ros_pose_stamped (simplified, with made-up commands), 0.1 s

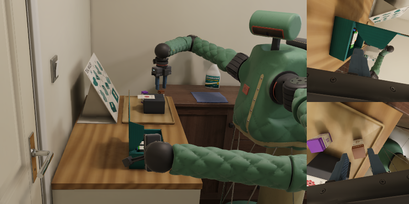R 484 -398 96, 0 0 -100, -91 -41 0, 42. L 765 375 124, -8 -93 -37, -3 -37 93, 0. Camera 1033 1337 647, -27 -90 -33, -96 27 4
right_pose: {position: {x: 0.4838, y: -0.3982, z: 0.0963}, orientation: {x: 0.840, y: -0.543, z: -0.001, w: 0.001}}
right_gripper: {position: 0.0417}
left_pose: {position: {x: 0.7648, y: 0.3745, z: 0.1241}, orientation: {x: 0.827, y: -0.033, z: -0.024, w: 0.561}}
left_gripper: {position: 0.0000}

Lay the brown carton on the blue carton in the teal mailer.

right_pose: {position: {x: 0.4838, y: -0.3987, z: 0.0766}, orientation: {x: 0.833, y: -0.553, z: -0.001, w: 0.001}}
left_pose: {position: {x: 0.7648, y: 0.3746, z: 0.1242}, orientation: {x: 0.827, y: -0.033, z: -0.024, w: 0.561}}
